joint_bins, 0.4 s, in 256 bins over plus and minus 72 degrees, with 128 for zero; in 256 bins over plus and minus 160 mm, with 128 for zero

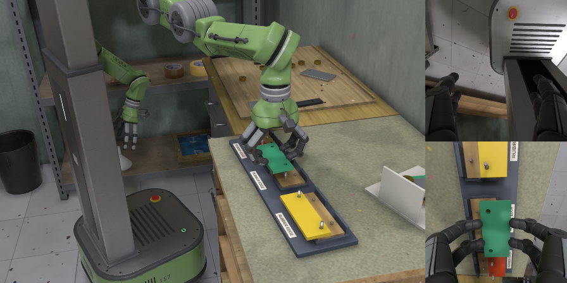R joints 90 25 50 24 138 122 -114, 85 -747 929, 1 0 -100, -95 30 0, 40, tips 18 -28 131, 18 28 131, -18 28 131, -18 -27 131. L joints -6 -33 16 62 159 83 -110, 58 188 552, -42 0 -91, 0 -100 0, 126, tips 18 74 147, 18 -74 147, -18 -74 147, -18 74 147. Torso joints 748. Base. Camera -452 -1395 1465, 44 74 -50, 84 -53 -5

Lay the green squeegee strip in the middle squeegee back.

128 127 128 128 128 128 129 50 128 128 128 128 128 128 128 128 128 128 128 128 128 128 128 128 128 128 128 255 128 128 128 128 128 128 128 128 128 128 128 128 128 128 128 128
